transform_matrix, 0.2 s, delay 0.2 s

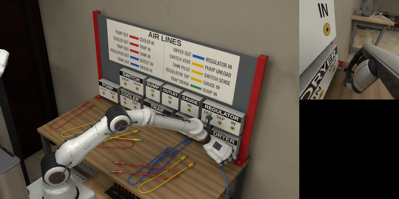R 781 -491 56, 47 -3 -88, -5 -100 0, 0, tips 25 50 154, 26 79 157, 9 64 89, -15 61 79, -32 60 72. Base. Camera -510 -989 1251, 66 53 -53, 62 -78 0
matrix: 0.879 -0.054 0.475 0.781 -0.048 -0.999 -0.026 -0.491 0.475 0.001 -0.880 0.056; gripper: 0.000; thumb: 0.025 0.050 0.154; index: 0.026 0.079 0.157; middle: 0.009 0.064 0.089; ring: -0.015 0.061 0.079; little: -0.032 0.060 0.072
base: 0.000 0.000 0.000

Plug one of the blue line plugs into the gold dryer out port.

matrix: 0.898 0.010 0.440 0.794 0.010 -1.000 0.002 -0.488 0.440 0.003 -0.898 0.051; thumb: 0.026 0.057 0.151; index: 0.027 0.073 0.154; middle: 0.009 0.065 0.088; little: -0.031 0.060 0.072
